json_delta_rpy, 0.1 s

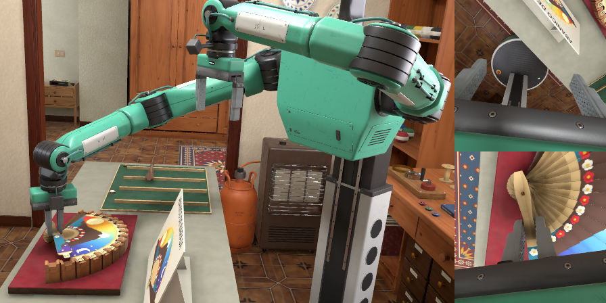R 739 -360 84, -1 -2 -100, -98 21 0, 15. L 498 -9 461, 0 0 -100, 0 -100 0, 110. Base. Camera 1213 806 672, -65 -70 -27, -74 66 7

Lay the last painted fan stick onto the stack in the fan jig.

{"right": {"position": {"x": 0.3, "y": 1.2, "z": -1.9}, "grip": 0.00}}
